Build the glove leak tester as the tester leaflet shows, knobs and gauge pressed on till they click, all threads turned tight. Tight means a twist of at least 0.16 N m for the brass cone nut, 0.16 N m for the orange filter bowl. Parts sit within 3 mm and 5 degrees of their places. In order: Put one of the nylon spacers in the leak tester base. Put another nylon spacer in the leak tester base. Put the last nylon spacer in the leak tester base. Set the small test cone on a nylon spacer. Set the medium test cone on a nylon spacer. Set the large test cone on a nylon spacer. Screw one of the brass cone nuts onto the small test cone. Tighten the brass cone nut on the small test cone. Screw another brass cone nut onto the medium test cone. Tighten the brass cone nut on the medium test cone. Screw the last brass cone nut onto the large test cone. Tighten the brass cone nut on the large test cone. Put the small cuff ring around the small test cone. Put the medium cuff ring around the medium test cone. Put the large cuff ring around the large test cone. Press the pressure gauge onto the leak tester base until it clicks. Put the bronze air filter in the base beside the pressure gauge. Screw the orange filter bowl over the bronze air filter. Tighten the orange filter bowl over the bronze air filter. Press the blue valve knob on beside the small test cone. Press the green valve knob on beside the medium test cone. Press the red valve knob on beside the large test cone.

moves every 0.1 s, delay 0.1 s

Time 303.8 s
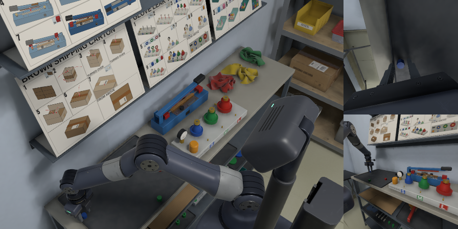C545 R417812418500600500544500590036e488708414

R501499500500500500475
hold
hold
hold
hold
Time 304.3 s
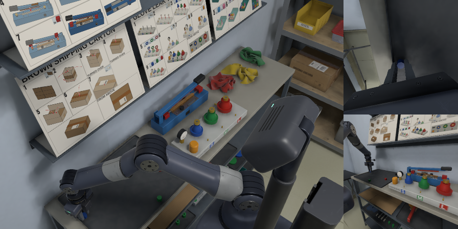C545 R417812418500600500544500590021e488708414

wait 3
R505494503
R511489507
R523487515
R533488522500499500500
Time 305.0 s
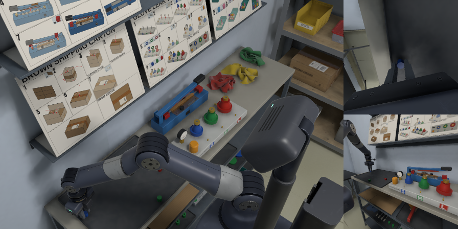C545 R419810420500600500544500590020e490705415

R540487528
R542487529500499500500
R542487529500499500500
R543487530500499499500
